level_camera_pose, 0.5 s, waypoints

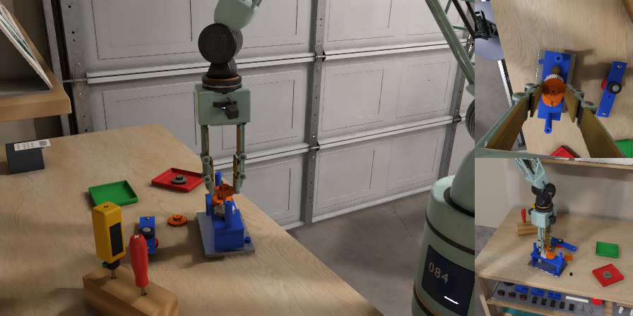R -35 470 1009, 0 100 0, -98 0 -18, 48. Camera 1482, 0 37 93, 100 0 0
R491618502500600500402500482048

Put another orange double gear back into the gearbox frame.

R491620502500600500402500482036
